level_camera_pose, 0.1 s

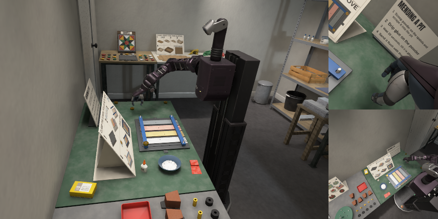R -139 674 1354, 0 100 -1, -97 0 -23, 26, tips 12 13 104, 12 66 105, 6 36 62, -8 33 55, -18 33 50. Base. Camera 765, 3 46 89, 100 -7 0
R465669588500600499403500477026t500500500i500500500m500500500r500500500l500500500 B500500500

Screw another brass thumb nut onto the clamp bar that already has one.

R462669595501600499406500466027t500499500i500501500r500500499
